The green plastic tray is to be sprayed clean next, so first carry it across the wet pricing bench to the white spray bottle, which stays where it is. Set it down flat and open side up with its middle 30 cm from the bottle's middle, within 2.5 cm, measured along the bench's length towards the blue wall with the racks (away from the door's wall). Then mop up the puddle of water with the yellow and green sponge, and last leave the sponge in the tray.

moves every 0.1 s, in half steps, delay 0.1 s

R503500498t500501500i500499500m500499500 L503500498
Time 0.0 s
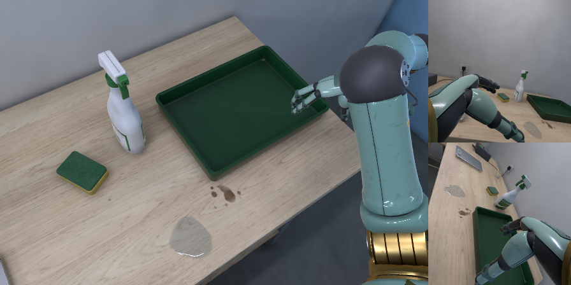C559 R562636354500600500402500518081t513490603i518589604m503590605e552571319 L483628231541542581580526446080t513510603i518411604m503411605e518584160

R497510500503510508500t500509501i500491501m500491500
R490526503507524517500t500511501i500487501m500488500
R486536505510532525500t500515501i500486501m500488500
R485540506510536527500t500512500i500488500m500488500
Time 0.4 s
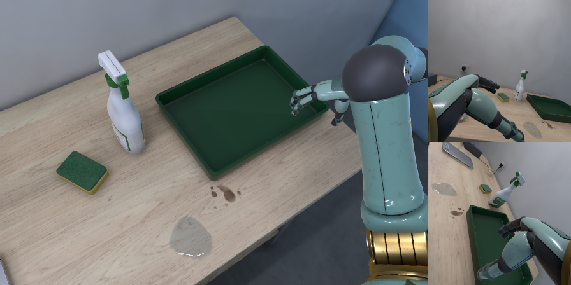C559 R560639355492600504405491530069t513498604i518579605m503581605e553571319 L483628231541542581580526446080t513510603i518411604m503411605e518584160

R485544506511538529500t500512500i500490500m500488500
R482544506511538529500t500505500i500497500m500497500
R482544506511538529500t501518498i500489499m500493499e516528533
R482544506511540529500t500504500i500497500m500498500e517538537
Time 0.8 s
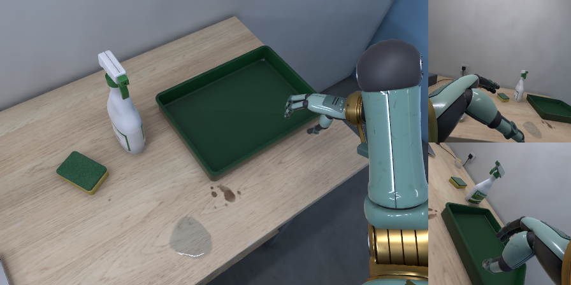C559 R556649358473595517422468553047t513510605i518569606m503570605e559573324 L483628230541542581580526446080t513510603i518411604m503411605e518584160

R482544506511540529500t501515497i500489498m500493499e521544539
R482544506511538529500t500494500i500503500m500499500e525554541
R486538505510534525500
R492530503507526520500
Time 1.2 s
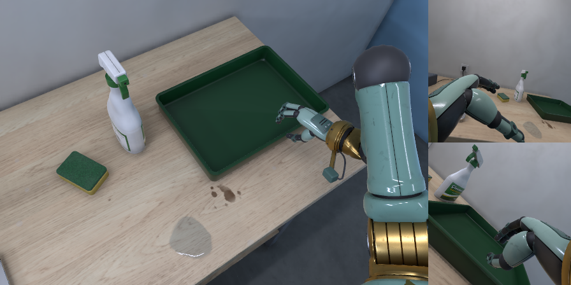C559 R551659360461585535449449569032t513519603i518562605m503565605e564583333 L483628231541542581580526446080t513510603i518411604m503411605e518584160

R496518501504516512500
L502500496
hold
hold
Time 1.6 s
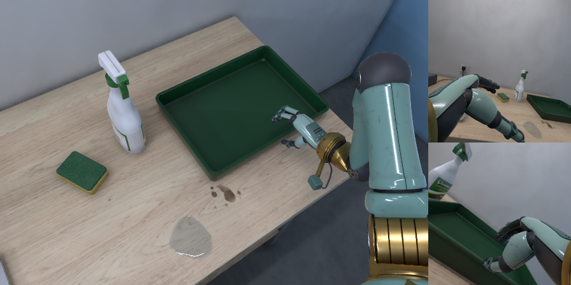C559 R550662361458581541460443572042t513512604i518566605m503566605e568590336 L483628230541542581580526446080t513510603i518411604m503411605e518584160

hold
hold
hold
R503498498
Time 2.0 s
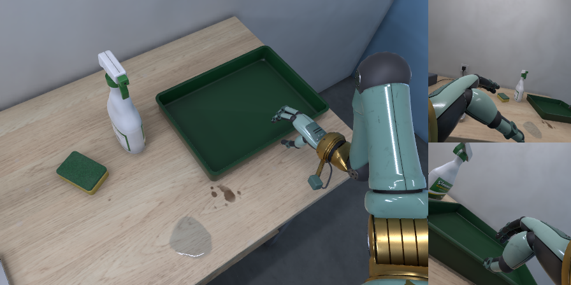C559 R549662361458581541460444572042t513512604i518566605m503566605e568590336 L483628230541542581580526446080t513510603i518411604m503411605e518584160

hold
hold
R502502496t500501500i500499500
R502518496t500505500i500495500m500496500
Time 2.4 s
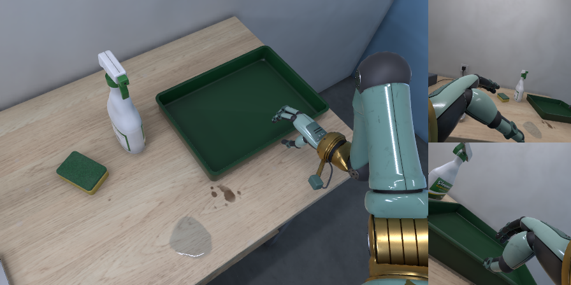C559 R550662361458581541460444572042t513512604i518566605m503566605e568589336 L483628230541542581580526446080t513510603i518411604m503411605e518584160

R502538499
R502552499t500505500i500495500m500496500
R503556498t500504500i500495500m500496500
R502546499i500495500m500496500
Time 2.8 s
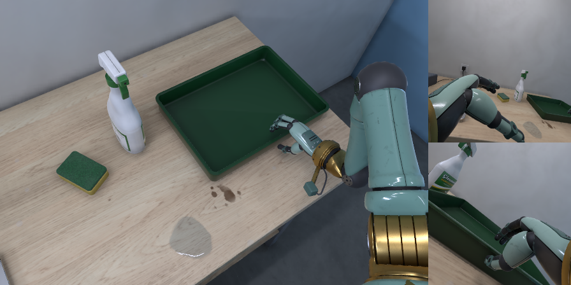C559 R550671361458581541460443572032t513517604i518561605m503563605e572597339 L483628230541542581580526446080t513510603i518411604m503411605e518584160

R500534500t500503500i500495500m500496500
R500522500t499503500i500495500m500496500
R500514497t499503500i500495500m500496500
R500508497t500503500i500495500m500496500
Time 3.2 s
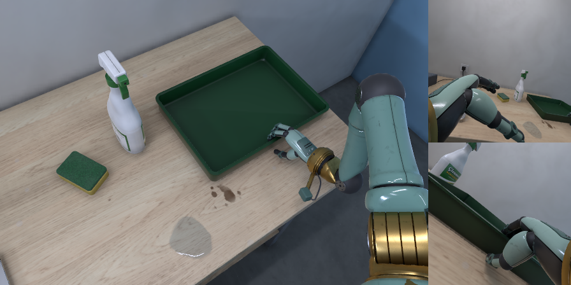C559 R549678361458581541460443572024t513520604i518555605m503558605e576605341 L483628230541542581580526446080t513510603i518411604m503411605e518584160

Rt500503500i500495500m500496500
Rt500502501i500501500m500496501
Rt500502501i500501500m500496501
Rt500503501m500495500
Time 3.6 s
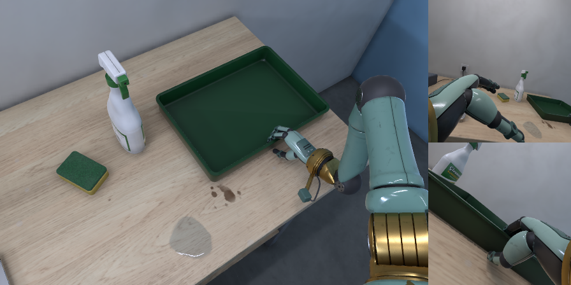C559 R549679361458581541460444572015t513525604i518553605m504553606e576606341 L482628230541542581580526446080t513510603i518411604m503411605e517584160

Rt500504500m500494500
Rt500505500m500494500
R502500499t500505500m500494500
Rt499500500m500494500
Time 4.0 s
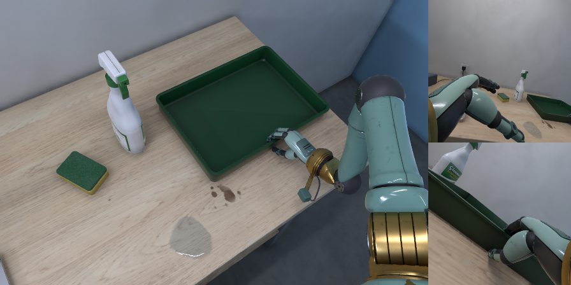C559 R549679361458581541460444572009t513528605i518553605m504547606e576606341 L483628231541542581580526446080t513510603i518411604m503411605e518584160

Rt500504499i500496499m500499499
R502498499t500508497i500494498m500499498
R503490498t501511497i500492498m500497498
R502478496t501511497m500496498
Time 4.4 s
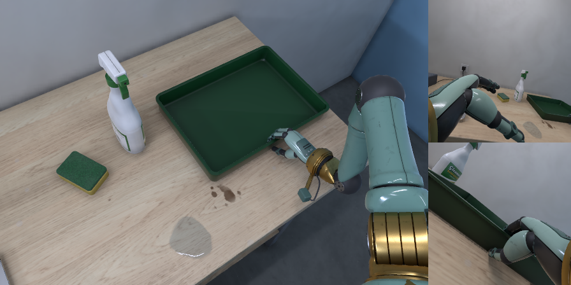C559 R549679361458581540460444572005t513530604i518550604m503545605e576606341 L483628231541542581580526446080t513510603i518411604m503411605e518584160

R502466496t501511496m500495498
R500458497t501513495i499495499
R500452503t502515494i499494498
R498452511t502516494i499493498
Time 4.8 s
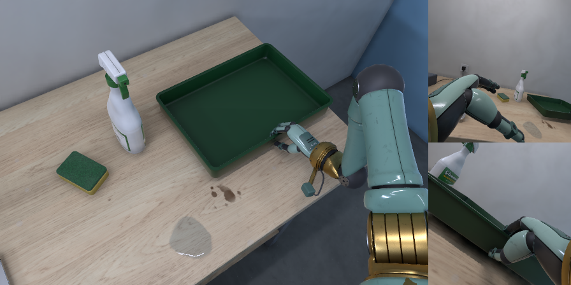C559 R549671361459582540460445573005t512530604i518550605m503543605e572599340 L483628231541542581580526446080t513510603i518411604m503411605e518584160

R491466529t502517494i500491497
R481482546e480486493
R478494555
R480500557
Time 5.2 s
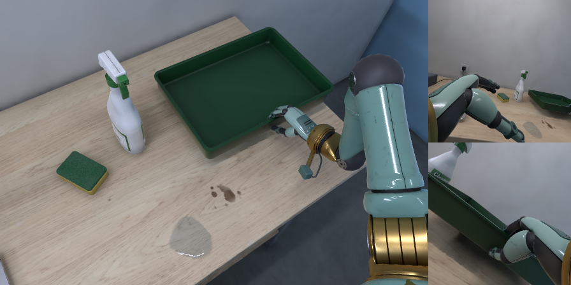C559 R546666369459582540460445573003t513530604i518548604m503543605e567591337 L483628230541542581580526446080t513510603i518411604m503411605e518584160

R481500549
R485498538504500502500i499494499m501496498
R491498529
R494498519
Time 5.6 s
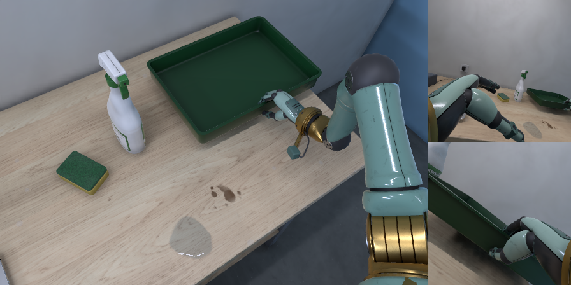C559 R542666380459582540460444573003t513530604i518548605m503543605e566592337 L483628231541542581580526446080t513510603i518411604m503411605e518584160

R497498510
hold
R503496498
R502496496504500502500
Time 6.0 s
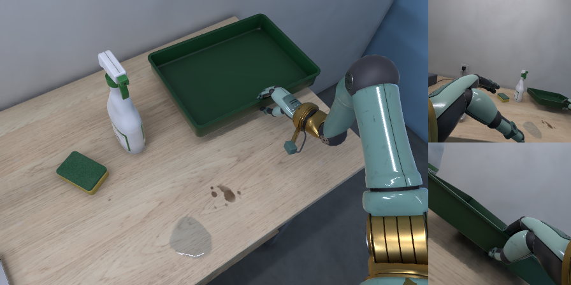C559 R541667382459582540460444573003t513530604i518549605m504543605e566593337 L483628231541542581580526446080t513510603i518411604m503411605e518584159

R502496496
hold
Rt503517493i499493497m500497498
hold
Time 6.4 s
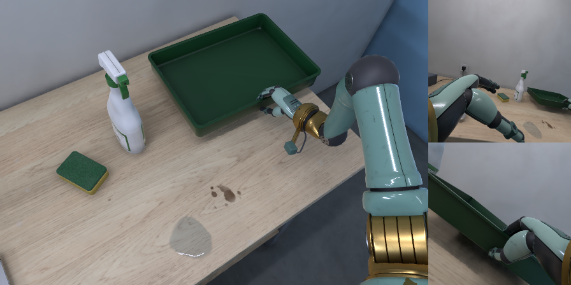C559 R541666382458582540460444572003t513530604i518549605m504543605e566593337 L483628231541542581580526446080t513510603i518411604m503411605e518584159

R500502497504498502500
R502510499
R503516498502496503500
R502522496501494502500
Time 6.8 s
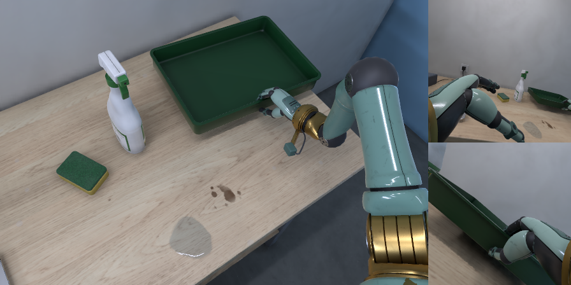C559 R541668382458581540459443571002t514531604i517548604m504543605e567594338 L482628231541542581580526446080t513510603i518411604m503411605e518584160

R500526497503492500500
R500526497503492500500
R500522497t500517493m500499499
R502518496
